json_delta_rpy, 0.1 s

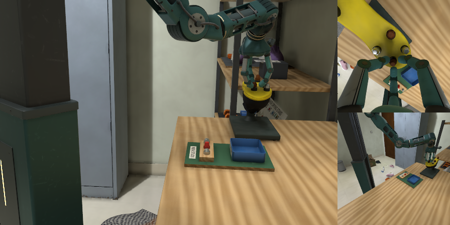R 618 -107 1009, 11 -2 -99, -60 -80 -5, 23, tips 0 -19 153, 18 10 153, -17 10 152. Base. Camera -434 -690 1207, 71 66 -25, 68 -73 1

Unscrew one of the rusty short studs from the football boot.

{"arm": {"rotation": {"roll": 1.3, "pitch": -0.2, "yaw": -11.7}}}
